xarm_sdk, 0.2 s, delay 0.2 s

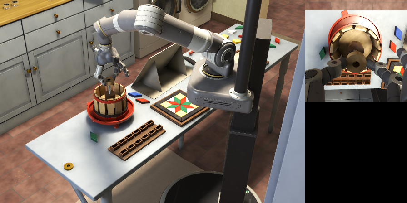R 580 -17 1015, -1 -2 -100, -51 -86 3, 38, tips 0 -32 175, 30 95 176, 0 30 177, -30 95 177. Base. Camera -70 1643 2147, 20 -79 -58, -97 -25 1
arm.set_servo_cartesian([580.2, -17.2, 1015.4, 178.5, 0.0, -30.7])
arm.set_gripper_position(214)
arm.move_thumb(0.0, -32.0, 175.4)
arm.move_index(30.3, 95.4, 175.8)
arm.move_middle(0.0, 29.6, 177.5)
arm.move_ring(-30.3, 94.6, 176.7)
base.move(0.0, 0.0, 0.0)

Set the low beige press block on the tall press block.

arm.set_servo_cartesian([579.2, -16.9, 997.3, 178.8, 0.3, -30.7])
arm.set_gripper_position(131)
arm.move_thumb(0.0, -16.7, 170.8)
arm.move_index(30.3, 95.1, 175.9)
arm.move_middle(0.0, 5.8, 169.7)
arm.move_ring(-30.3, 94.6, 176.8)
